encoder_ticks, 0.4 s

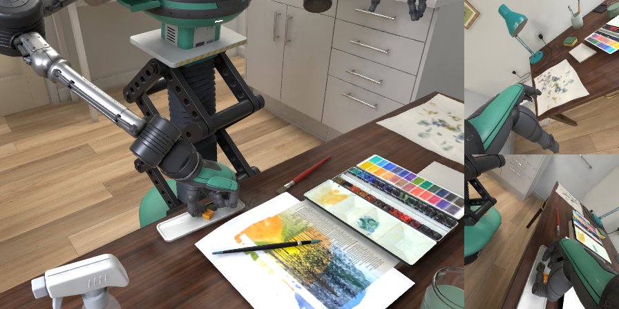R joints 53 79 -70 94 120 -54 -81, 423 -347 754, -1 -1 -100, 25 97 -1, 14, tips 17 26 106, 17 67 108, 6 43 74, -10 40 66, -21 39 59. L joints 11 54 24 137 59 -100 26, 407 330 999, 0 0 -100, -100 0 0, 96, tips 15 12 123, 21 -106 124, 4 -106 125, -13 -107 122, -28 -104 102. Torso joints 221. Base. Camera 863 -753 1270, -58 60 -55, 72 69 0
2656,2950,1253,3121,3412,1435,1129,14,17,26,106,17,67,108,6,43,74,-10,40,66,-21,39,59,2172,2664,2321,3607,2716,905,2343,96,15,12,123,21,-106,124,4,-106,125,-13,-107,122,-28,-104,102,221,0,0,2048

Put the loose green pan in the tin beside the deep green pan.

2660,2944,1256,3113,3409,1430,1131,14,17,26,106,18,67,108,6,44,74,-10,40,66,-21,39,59,2171,2664,2321,3607,2716,905,2343,96,15,12,123,21,-106,124,4,-106,125,-13,-107,122,-28,-104,102,221,0,0,2048
